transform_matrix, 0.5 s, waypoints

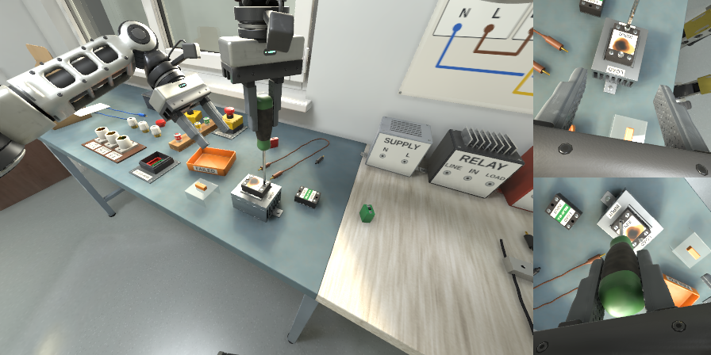R 441 49 245, 0 0 -100, -54 84 0, 29. L 488 167 184, -23 -63 -74, -94 34 0, 64. Base. Head 6 42. Camera 123 9 398, 74 8 -67, 11 -99 0
right matrix: -0.839 -0.544 -0.001 0.441 -0.544 0.839 -0.002 0.049 0.002 -0.001 -1.000 0.245; gripper: 0.029
left matrix: -0.252 -0.941 -0.227 0.488 -0.697 0.339 -0.632 0.167 0.671 -0.001 -0.741 0.184; gripper: 0.064
base: 0.000 0.000 0.000
head: 0.108 0.734

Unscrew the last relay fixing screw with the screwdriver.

right matrix: 0.117 -0.993 0.004 0.441 -0.993 -0.117 0.001 0.047 0.000 -0.004 -1.000 0.244; gripper: 0.019
left matrix: -0.252 -0.941 -0.228 0.489 -0.697 0.339 -0.632 0.167 0.672 0.000 -0.741 0.184
